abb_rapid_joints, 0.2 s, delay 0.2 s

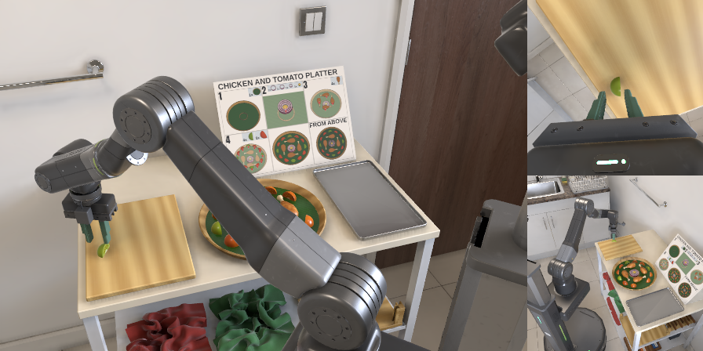R joints -1 59 58 0 63 -111, 705 -58 63, 0 0 -100, -93 -37 0, 33. Torso joints 454. Base. Camera -109 560 866, 41 -72 -56, -87 -49 -1
MoveAbsJ [-0.7,59.4,57.8,-0.2,62.6,-111.2], vmax, fine, tool0;
g_MoveTo 33.3;
Set_torso [454.3];
Set_base [0.0,0.0,0.0];

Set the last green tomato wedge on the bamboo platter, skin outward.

MoveAbsJ [-0.6,60.9,57.9,-0.2,61.0,-110.3], vmax, fine, tool0;
